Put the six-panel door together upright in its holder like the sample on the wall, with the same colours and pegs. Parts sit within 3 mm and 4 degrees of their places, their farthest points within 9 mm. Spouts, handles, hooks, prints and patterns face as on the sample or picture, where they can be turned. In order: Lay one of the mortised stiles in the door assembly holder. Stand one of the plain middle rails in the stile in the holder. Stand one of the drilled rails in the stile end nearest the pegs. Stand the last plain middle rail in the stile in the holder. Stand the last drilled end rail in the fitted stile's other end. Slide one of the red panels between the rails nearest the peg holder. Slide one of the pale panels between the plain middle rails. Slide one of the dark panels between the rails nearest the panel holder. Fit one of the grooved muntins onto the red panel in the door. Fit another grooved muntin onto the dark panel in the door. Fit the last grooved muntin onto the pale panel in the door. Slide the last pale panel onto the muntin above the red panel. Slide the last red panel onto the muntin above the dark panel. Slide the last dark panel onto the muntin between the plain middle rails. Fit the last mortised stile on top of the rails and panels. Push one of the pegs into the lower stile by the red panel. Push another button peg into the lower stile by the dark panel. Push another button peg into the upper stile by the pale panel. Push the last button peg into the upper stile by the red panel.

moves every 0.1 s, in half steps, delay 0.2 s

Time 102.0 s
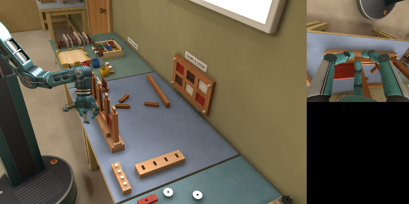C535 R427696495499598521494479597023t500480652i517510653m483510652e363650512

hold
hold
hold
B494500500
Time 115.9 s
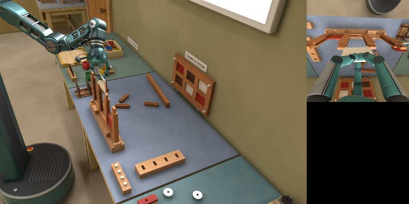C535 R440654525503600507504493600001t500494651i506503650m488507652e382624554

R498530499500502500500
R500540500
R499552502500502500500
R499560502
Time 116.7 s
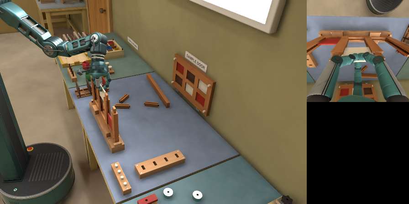C535 R440672525502600507505493600001t500494651i506503650m488507652e377629555

R500560500
R498560499500502500500
R498558499
R500552500
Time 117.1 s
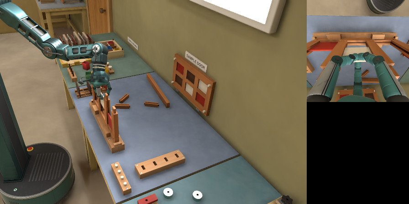C535 R440684525502600507506493600001t500494651i506503650m488507652e376631556

R500544500
R500534500
R500526500
R500514500
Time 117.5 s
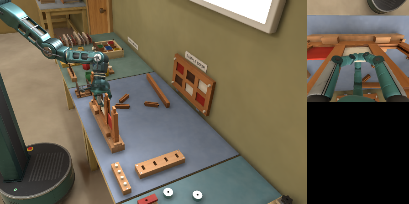C535 R440695525502600507507493600000t500494651i506503650m488507652e376631556

hold
hold
hold
R500506500t500520486i474485478m531482476
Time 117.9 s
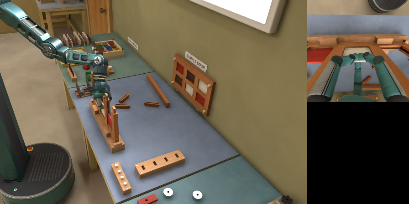C535 R440698525503600506506494600000t500494651i506503650m488507652e376631556

R500502500t500507494i488493490m518490488
R500500500t500492501i505503500m501499498
R500496500t500486502i511507502m495503500
R500486500t500486503i511507503m494503501
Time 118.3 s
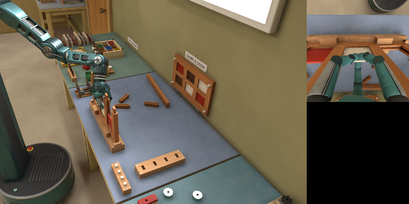C535 R440698525503600506507493600001t500493650i506503650m488507652e376631556

R500474500t500490502i511506503m494503501
R498456499t500497500i504502501m497502500
R498438499m499500500
R500416500t500501500
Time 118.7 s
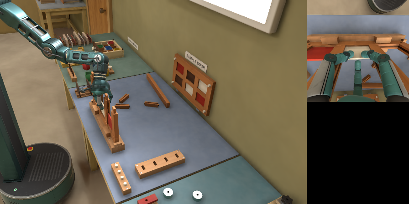C535 R440694525503600507507493600024t500479653i517510653m483510653e376631556

R501400503t500501500
R502394510500496500500
R501402521499492502500
R498424544496486503500
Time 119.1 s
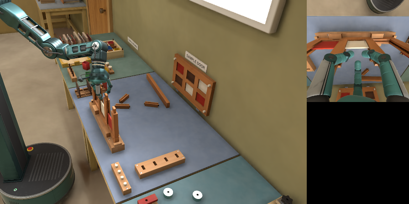C535 R440677525503600506506493600024t500480653i518510653m482510653e376631556

R497448568496480504500
R494476593496476504500
R489494611494474504500
R483510619495472502500
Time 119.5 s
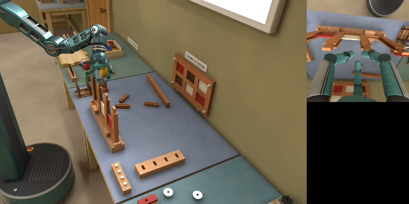C535 R439662535501600504495496600024t500480652i518510653m482510653e378630560

R479518617496472503500
R473528612498472504500
R469534607498472504500
R462544602498470504500
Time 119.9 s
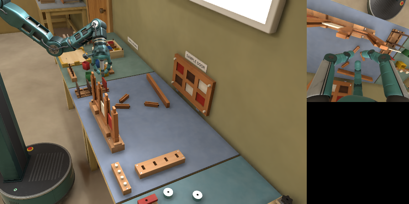C535 R436664559499600500476500597024t500480652i518510653m482510653e374635573

R458548597499470502500
R451554594499468502500
R447558588499468502500
R443562583501466503500
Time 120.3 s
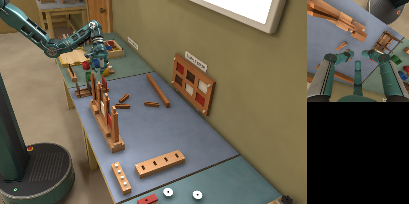C535 R428673580497600498456500590024t500480652i518510653m482510653e365643583

R443564579501466503500
R440566575501466503500
R438568574501466503500
R438568570503468504500
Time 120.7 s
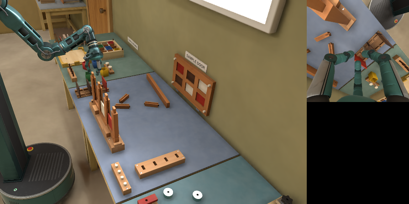C535 R417686597496600497436500577024t500480652i518510653m482510653e352651588

R442568563503470504500
R456562547503476504500
R470554534501484503500
R486538515502492501500
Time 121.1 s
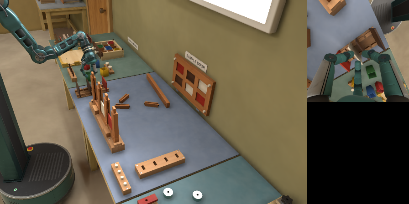C535 R405700611495600496420498560024t500480652i518510653m482510653e340656589

R496526504
R500514500
R500508500
R500504500
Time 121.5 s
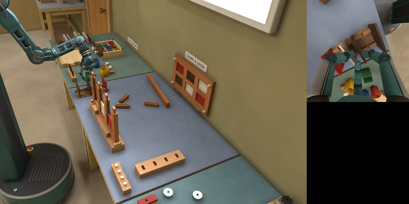C535 R402708614494600497417497556024t500480652i518510653m482510653e337657589

hold
hold
hold
R501514498
R499528497499498502500
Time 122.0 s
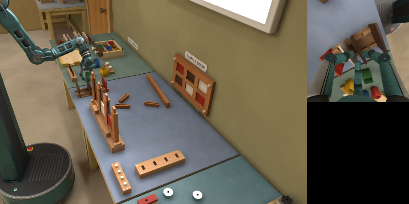C535 R402708614494600497417497556024t500480652i518510653m482510653e336657589

R498530499
R500522500500500500500
hold
hold
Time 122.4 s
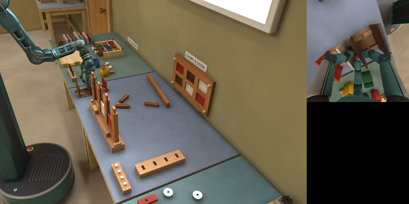C535 R402713614493600496417496555024t500480652i518510653m482510653e336657589

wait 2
Rt500505500i495497500m505497500
hold
Rt500505500
Rt500505500i495497500m505497500
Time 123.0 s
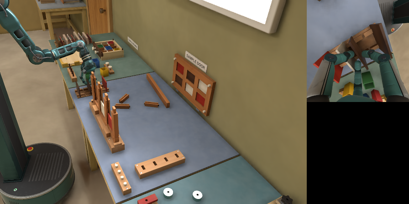C535 R402714614494600497417497556022t500481652i517510653m483510653e336657589

Rt500505500i495497500m505497500
Rt500505500i495497500m505497500
Rt500500499i500500499m506497499
Rt500499499m506496499
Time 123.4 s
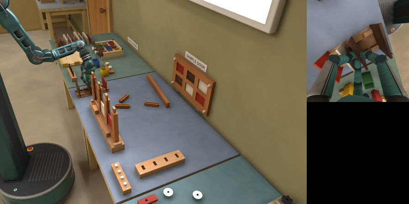C535 R402714614494600497417497556010t500487653i512507653m489507653e336657589

Rt500506497i491495495m507496496
Rt500516493i477487487m518489487
Rt500525486i467481476m528484476
Rt500525484i464479471m530482472
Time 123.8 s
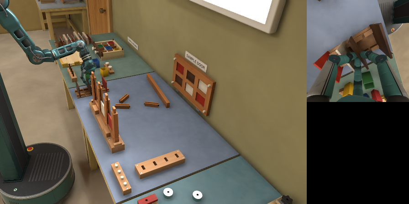C535 R402714614494600497417497556007t500489652i513508653m493504653e336657589

R500496500t500523484
R500488500
R500476500
R500466500
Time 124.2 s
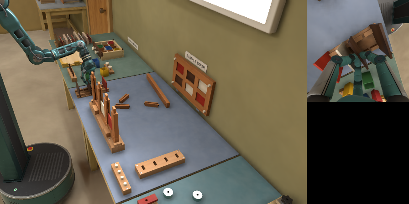C535 R402714614494600497417497556001t500494650i511507653m494503652e336657589

R500468500
hold
R500496500
hold
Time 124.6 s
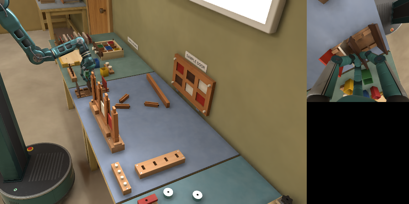C535 R402708614494600497417497556001t500494650i511507653m494503652e337657589

hold
R503490495
R506480487
R514462476
R521448463501498498500
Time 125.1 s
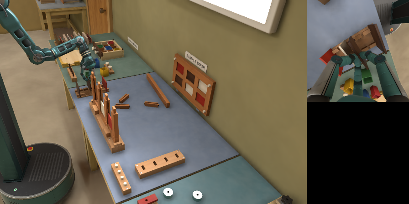C535 R402707614494600497417497556001t500494650i511507653m494503652e337657589

R530430453502498496500
R536420446502498496500
R544412444503498495500
R547414443503498495500
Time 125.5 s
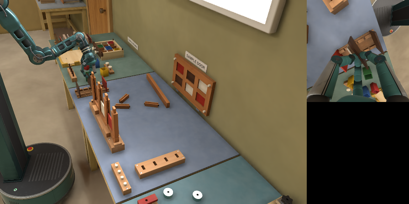C535 R406697607495600497417497555001t500494650i511507653m494503652e339657587

R547414441504498493500
R549416442504498493500
R547418438504500493500
R545418433503502495500
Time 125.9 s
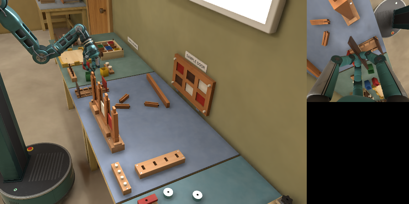C535 R415679595499600500416499554000t500494650i511507653m494503652e347654585

R540420428502502496500
R536422424501502498500
R530428419499504502500
R522432415498504504500
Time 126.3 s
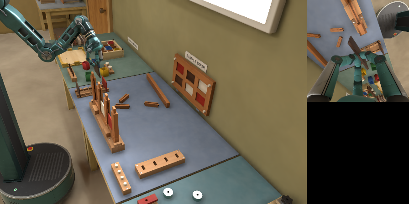C535 R424662581503600502416501554000t500494650i511507653m494503652e359648581

R513446412496504509500
R505464418494502513500
R499488435494502513500
R498508454495500511500
